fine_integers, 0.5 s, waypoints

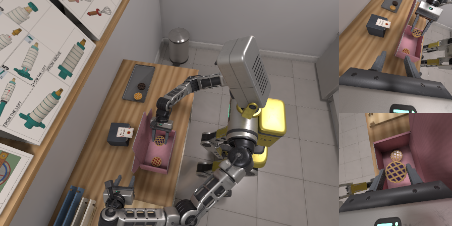R 424 139 931, 2 61 -79, 100 -4 -1, 56. L 506 379 1032, 11 -76 -64, -99 -15 1, 50. Base. Camera 249 498 1917, 14 -47 -87, -97 -22 -4
42418,13869,93110,-18850,-18098,-6332,5623,50591,37856,103245,18476,-15870,8535,4980,0,0,0

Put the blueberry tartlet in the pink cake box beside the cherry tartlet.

42568,15225,93144,-18499,-18270,-6320,5486,50572,37846,103286,18470,-15869,8542,4980,-16,2,-3
